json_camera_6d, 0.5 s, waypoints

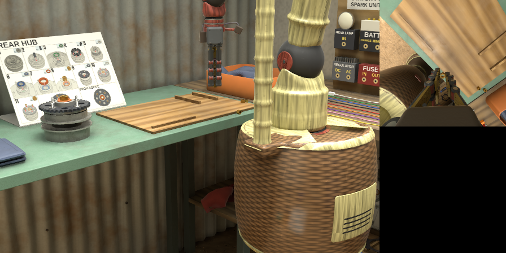R 83 -156 1774, 2 96 28, -3 -28 96, 13. Base. Camera 1306, -1 -96 -27
{"arm": {"position": [0.083, -0.156, 1.774], "rotation": [-0.999, 0.026, -0.022, -0.028, -0.279, 0.960], "gripper": 0.013}, "base": [0.000, 0.000, 0.000]}

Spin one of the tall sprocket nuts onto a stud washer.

{"arm": {"position": [-0.040, -0.177, 1.723], "rotation": [-0.750, 0.191, -0.633, -0.661, -0.188, 0.727], "gripper": 0.009}, "base": [0.000, 0.000, 0.000]}
